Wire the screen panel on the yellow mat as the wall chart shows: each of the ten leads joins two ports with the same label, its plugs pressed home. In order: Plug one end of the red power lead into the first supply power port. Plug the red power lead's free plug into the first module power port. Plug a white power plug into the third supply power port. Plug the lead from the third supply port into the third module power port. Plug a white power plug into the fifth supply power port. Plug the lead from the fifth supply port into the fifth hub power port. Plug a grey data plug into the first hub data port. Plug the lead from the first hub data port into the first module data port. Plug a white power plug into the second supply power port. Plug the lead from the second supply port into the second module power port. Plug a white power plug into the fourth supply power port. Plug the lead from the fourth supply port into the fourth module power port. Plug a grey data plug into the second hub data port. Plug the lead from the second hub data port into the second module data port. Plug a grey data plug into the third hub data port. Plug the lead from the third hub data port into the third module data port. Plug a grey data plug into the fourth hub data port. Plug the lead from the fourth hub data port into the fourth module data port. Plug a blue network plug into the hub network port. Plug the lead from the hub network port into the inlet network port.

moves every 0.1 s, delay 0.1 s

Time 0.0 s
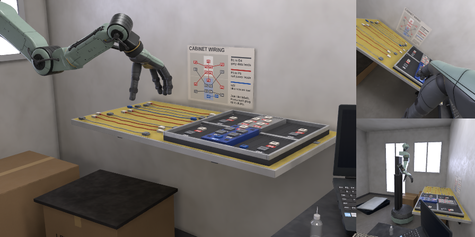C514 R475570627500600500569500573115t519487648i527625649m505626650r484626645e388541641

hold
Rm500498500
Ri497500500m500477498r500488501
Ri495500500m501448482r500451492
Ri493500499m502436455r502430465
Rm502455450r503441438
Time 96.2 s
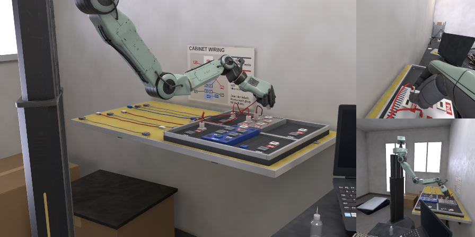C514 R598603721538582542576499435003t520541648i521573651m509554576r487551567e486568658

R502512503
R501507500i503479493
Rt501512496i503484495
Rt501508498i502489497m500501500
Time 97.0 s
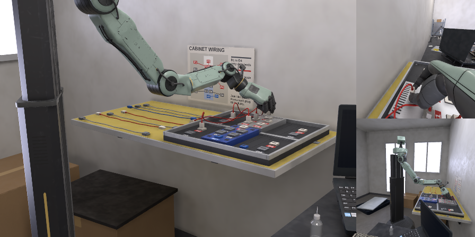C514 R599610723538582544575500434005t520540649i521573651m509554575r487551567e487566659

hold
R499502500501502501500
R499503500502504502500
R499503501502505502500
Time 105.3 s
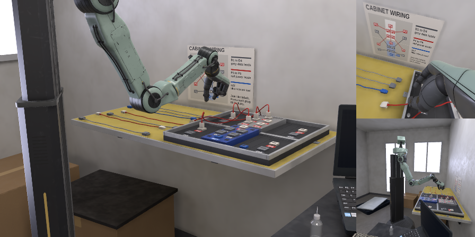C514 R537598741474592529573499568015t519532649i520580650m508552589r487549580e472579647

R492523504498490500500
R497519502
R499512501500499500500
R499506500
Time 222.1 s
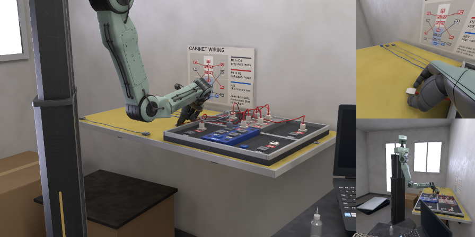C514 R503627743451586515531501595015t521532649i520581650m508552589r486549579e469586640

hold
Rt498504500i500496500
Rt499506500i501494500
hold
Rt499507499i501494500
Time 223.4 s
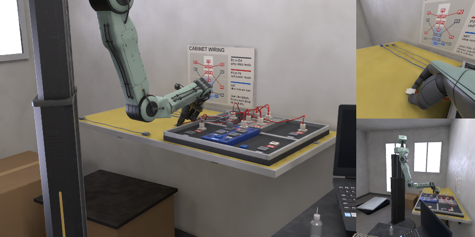C514 R503627743451586515531501595004t521538649i522570650m508552585r486549576e469586640

R501484499t501516495i502484495m500500496r500500497
R502474497500499500500t502510497i502489496m500500496r500501497
R508468491501497497500t502509498i502490497m500500496r500501497
R516464482502495494500t502512497i502488496m500500496r500501497
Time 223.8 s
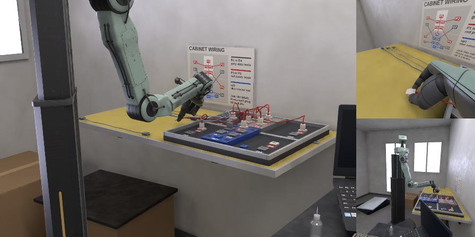C514 R504619742452586515530500595004t520538649i521571650m508552580r486549572e469585640

R521464475502493491500t502514496i502487496m500501497r500501497
R524467471503490488500t502516495i502485495
R526472469503489486500t502518495i502483494m500501499r500501498
R527476468503489486500t502519494i503481493r500501499
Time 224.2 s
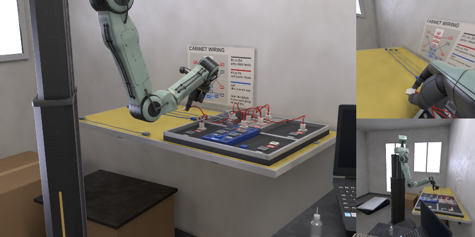C514 R512606732462591515520493598004t520538649i521571650m509553577r486550569e472585639

R528480466503488486500
R529484464503488485500
R530488463503489485500
R530491463503489486500
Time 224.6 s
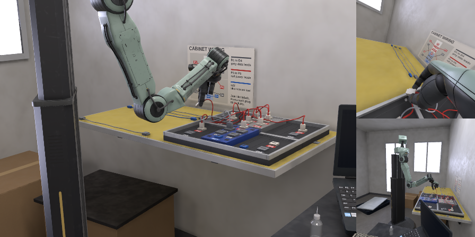C514 R525597718481597515501485599004t520539649i521571650m509554576r486551568e477585636

R530493463503489486500
R531496463503489485500
R531498462502489485500
R531500461502489485500
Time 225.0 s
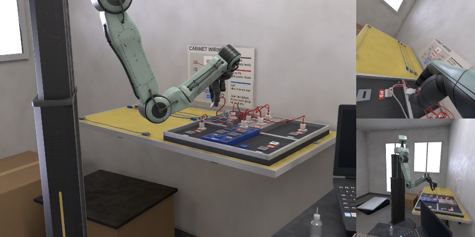C514 R541594700503598520479481596004t520539649i521571650m509554576r486551568e481584632

R531501461503489486500
R532502462503489486500
R531503462503489485500t503518494
R531504462503489485500
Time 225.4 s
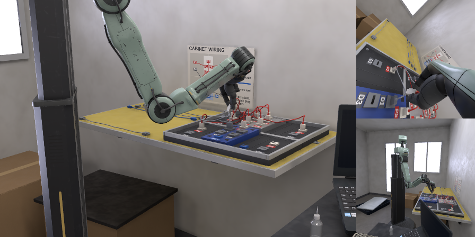C514 R556594683520594528459482589004t520539649i521571650m509554576r486551568e486583626

R531506462502489485500t503516496i502484495m500500499
R531507462502490485500t503517495i503483494
R530509462503490486500t503518494i503481493
R530511462503489486500
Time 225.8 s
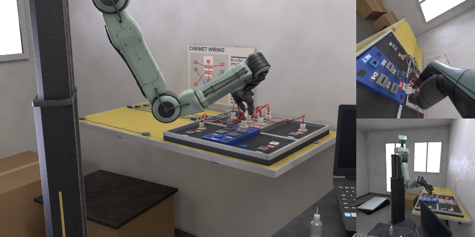C514 R570596666535586537442489580005t521539649i521571650m509554576r486551568e491581621

R531515463503490485500
R531518464503491486500
R528522469501492489500
R523526478500495492500
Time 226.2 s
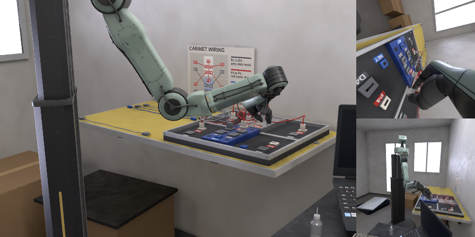C514 R584603651545575549428498570004t521539649i521571650m509554575r486551568e499577614

R516526489500498496500
R508522498
R503514502
R500507502
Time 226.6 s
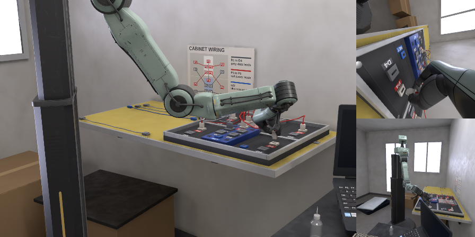C514 R590613647547572551426501567004t521539649i521571650m509554575r486551568e504574611

R500503501t503516496i503485495
Rt502510498i502490497
Rt501508498i501491497
Rt501509498
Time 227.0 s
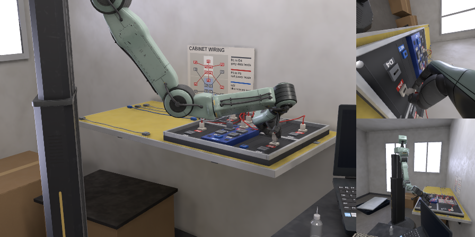C514 R590614647548572551426502567005t521538649i522571650m509554575r486551568e504574611

hold
hold
R499502501500499501500
R499503501501498502500
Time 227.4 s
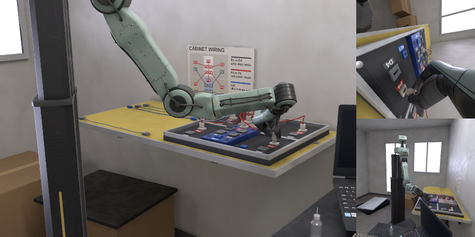C514 R590615647547572551426502567006t521538649i521571650m509554575r486551568e504574611

R500503501
R501502500
R500502500
R500502500
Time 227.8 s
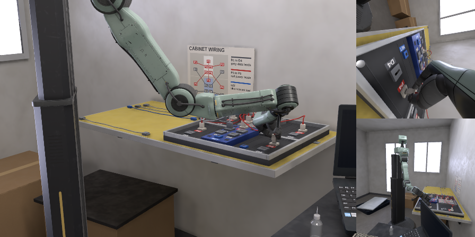C514 R590616648545572552425500566006t521538649i521571650m509554575r486551568e505573611

R500503500501500501500
R501503500501501502500
hold
Rt502511497
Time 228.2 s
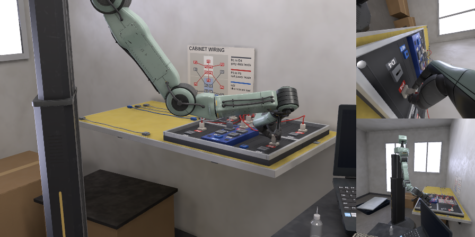C514 R590617648545573552425498566005t521538649i521571650m509554575r486551568e505573611

Rt502512497i502489497
Rt502514496i502487496
Rt502516496i502485495
Rt503517495i503483494
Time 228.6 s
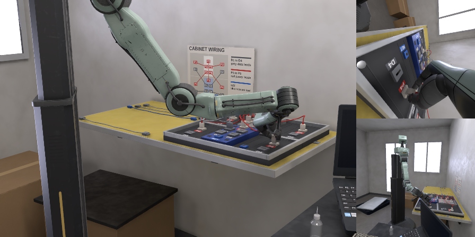C514 R590617648545573552425498567005t521538649i521571650m509554575r486551568e505573611

Rt503519494i503481493
hold
Rt503522493i504477491m500500501
Rt505534486i507466484r500500501
Rt506540482i508461479
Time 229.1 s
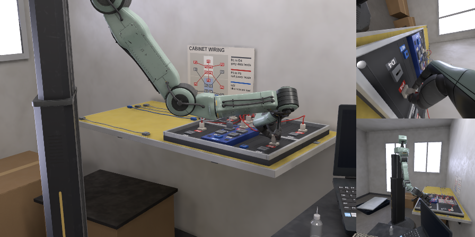C514 R590617648545573552425498567004t521539649i521571650m509554576r486551568e505573611

R500502500500498499500t506540482i509460479r500501500
R500503500499496498500r500500499
R501504500500499500500
R502507500502502502500
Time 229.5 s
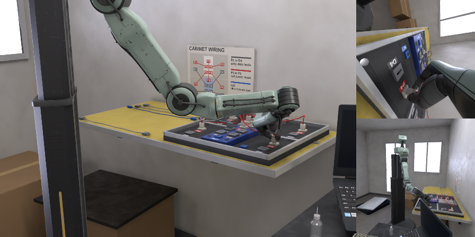C514 R590617648544572553423499564003t521540649i521570650m509554576r486552568e506573611

R501509500502502502500
R501510500
R501508501500500501500
hold
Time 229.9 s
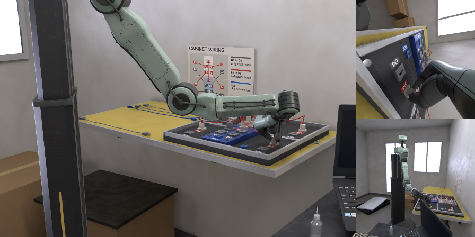C514 R591619647544572554425496566003t520540649i521571650m509554576r486551567e507572610

hold
hold
R500504501498499499500
R500503501497498498500
R499502501498498498500
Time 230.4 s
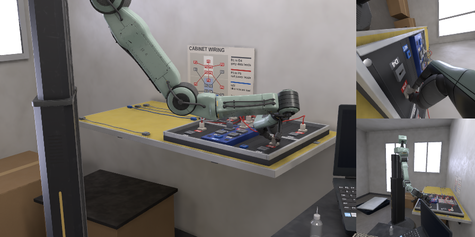C514 R590618647544572554424498565003t520540649i521571650m509554576r486551567e506572611

R499501501498498498500
hold
hold
R499501500
hold
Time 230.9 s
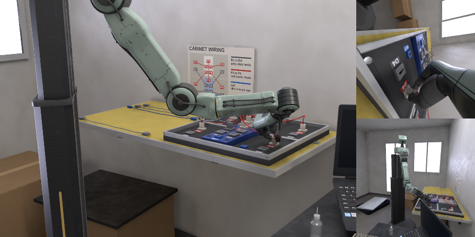C514 R590618647545572553423501563003t521540649i521570650m509554576r486551567e506573611

hold
Rt503521493i504478492
R499500500t500499500i500499500
Ri500501500
R500500500
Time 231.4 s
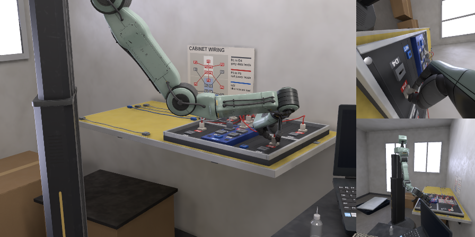C514 R590618647545572553422501563005t521538649i521571651m509554576r486551567e506573611

R500499499t500501500
Rt500500499i500501500
Rt500496499i499504499m500500501r500500501
R500499500t499494499i499508499m500499506r500498506
Rt499495500i499506500m500499505r500497508
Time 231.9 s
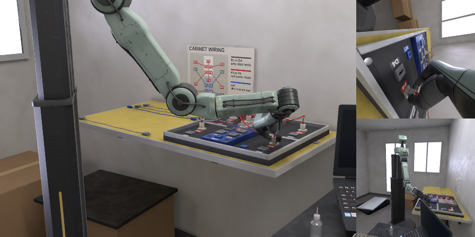C514 R590618647544572553422501563009t521536649i521574650m509554577r486551567e506573611

Rt499499500m500497506r500497508
R499499499t499499500i500502500m499498505r500499506
R497495496t499498500i499503500m499498505r500500504
R494489493i500503500m500500503
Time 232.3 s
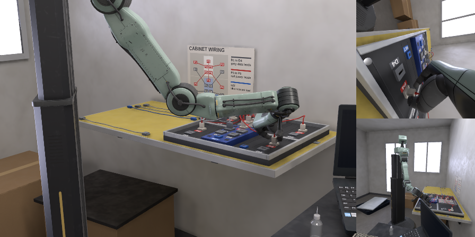C514 R590618647544572553422501563015t520532648i520580650m508551584r486548577e506573611

R492481491m500501502
R490474493m500501502r500500501
R486471510500503500500m500501502
R482471529500506500500m500501502
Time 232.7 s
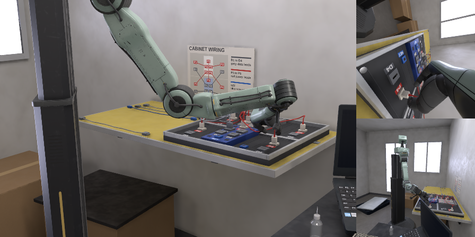C514 R587610644545572553423502563019t519530648i520584650m508551588r486548579e503574610

R479474541501510500500
R479477544501514499500
R478480546501516499500
R478482547502517499500
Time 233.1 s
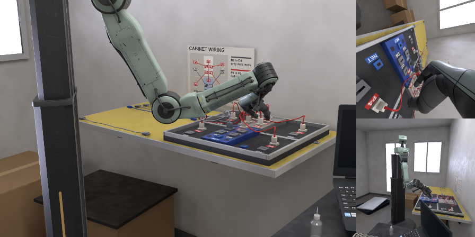C514 R580599656551572546431502572019t519529648i520584650m508552589r486548580e491581616

R477486549502517498500
R477490550501517498500
R478492548501516499500
R479494546501516499500
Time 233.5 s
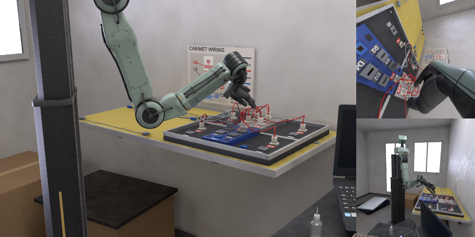C514 R570592676563571531453503588019t519529648i520584650m508552589r486548580e475587623

R480496543502515498500
R481497541502514498500
R481498541501513498500
R481499542501513498500
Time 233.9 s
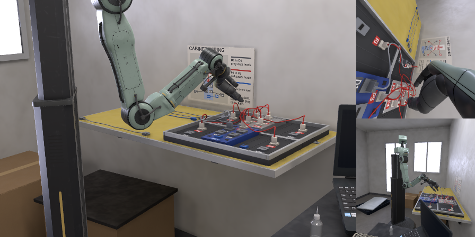C514 R562590695570570515476503597019t519529648i520584650m508552589r486548580e465588626

R481500542501514499500
R482501542501514499500
R482501543501514498500
R481502544500514498500
